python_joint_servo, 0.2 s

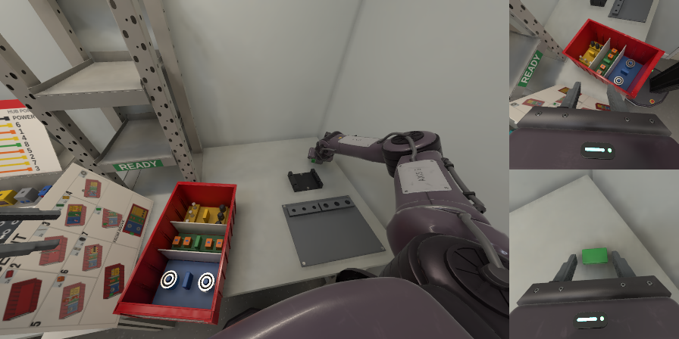R joints 82 57 -121 53 -28 -11 -44, 626 -630 29, 48 -43 -77, -66 -75 1, 66. L joints 97 88 -71 119 -77 35 -136, 424 258 335, 22 -60 -77, -97 -7 -22, 50. Torso joints 788. Base. Head -24 45. Camera 131 -34 645, 64 -29 -71, -41 -91 0
right.servo_j([1.440, 0.997, -2.108, 0.932, -0.497, -0.198, -0.776])
right.gripper.move(0.066)
left.servo_j([1.701, 1.533, -1.245, 2.078, -1.337, 0.618, -2.382])
left.gripper.move(0.050)
torso.move(0.788)
base.move(0.000, 0.000, 0.000)
head.move(-0.425, 0.786)

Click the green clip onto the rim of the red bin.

right.servo_j([1.402, 0.960, -2.105, 0.861, -0.471, -0.168, -0.774])
right.gripper.move(0.026)
left.servo_j([1.701, 1.533, -1.245, 2.078, -1.337, 0.619, -2.382])
head.move(-0.422, 0.786)
